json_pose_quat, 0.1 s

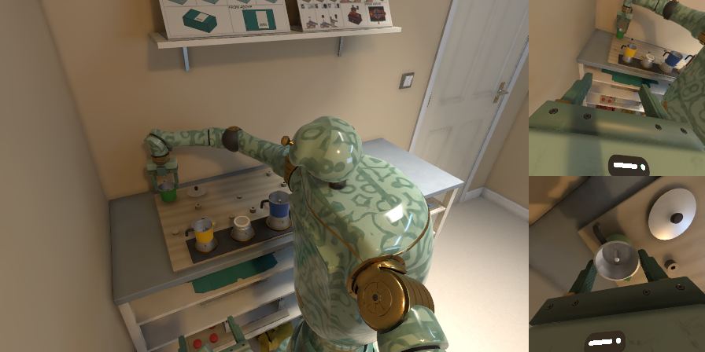R 528 -581 942, 0 0 -100, -100 8 0, 73. L 414 176 1089, 16 -94 -31, -99 -17 2, 82. Base. Camera 391 508 1637, -21 -82 -53, -97 25 0
{"right": {"position": [0.528, -0.581, 0.942], "rotation": [0.001, 0.676, -0.736, -0.002], "gripper": 0.073}, "left": {"position": [0.414, 0.176, 1.089], "rotation": [0.382, 0.623, -0.518, 0.443], "gripper": 0.082}, "base": [0.000, 0.000, 0.000]}

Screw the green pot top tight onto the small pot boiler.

{"right": {"position": [0.515, -0.553, 0.974], "rotation": [0.001, 0.737, -0.676, -0.002], "gripper": 0.063}, "left": {"position": [0.413, 0.176, 1.089]}}
